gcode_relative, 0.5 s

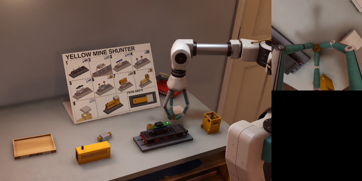R 565 -115 37, 0 0 -100, 10 -99 0, 19, tips 0 -16 198, 14 8 199, -14 8 199. Camera -419 768 878, 72 -50 -48, -54 -84 5

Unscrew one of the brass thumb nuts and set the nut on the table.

G91 G1 X6.4 Y-6.9 Z-16.6 A0.1 B0.3 C-10.7 S4.7
